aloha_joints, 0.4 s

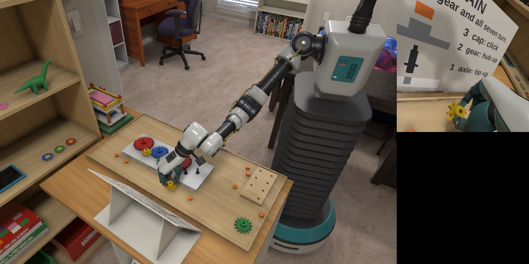R joints 40 31 58 2 -69 39, 566 -576 75, 0 0 -100, 61 -79 0, 7, tips 15 31 124, 15 63 125, 7 43 72, -10 41 64, -21 39 58. Torso joints 330. Base. Camera 1167 -302 886, -73 -20 -65, -27 96 1
[0.693, 0.536, 1.017, 0.026, -1.198, 0.682, 0.07, 0.015, 0.031, 0.124, 0.015, 0.063, 0.125, 0.007, 0.043, 0.072, -0.010, 0.041, 0.064, -0.021, 0.039, 0.058, 0.330, 0.000, 0.000, 0.000]

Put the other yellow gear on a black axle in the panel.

[0.327, 0.775, 1.534, 0.363, -1.298, 0.671, 0.00, 0.016, 0.041, 0.121, 0.017, 0.053, 0.122, 0.007, 0.043, 0.068, -0.010, 0.040, 0.060, -0.020, 0.041, 0.055, 0.330, 0.000, 0.000, 0.000]
